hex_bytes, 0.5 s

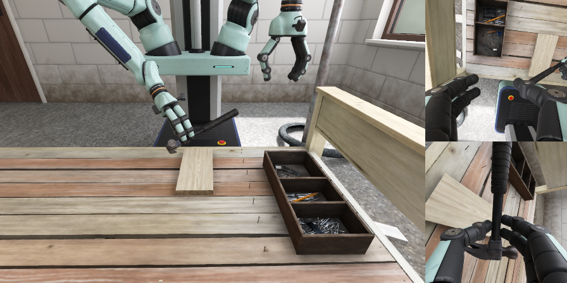R -94 338 658, 53 68 -51, 23 -69 -69, 13, tips 0 -18 176, 15 17 177, -15 17 177. L 225 135 711, 0 100 0, -98 0 -18, 69, tips 0 47 175, 15 -45 177, -15 -45 177. Camera 823, 0 48 88, 100 0 0

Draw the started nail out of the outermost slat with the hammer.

AC57B59475209CED0DFFF80080080080080080080080080069B9CB5F67FD7FE4CE8B7800800800800800800800800800
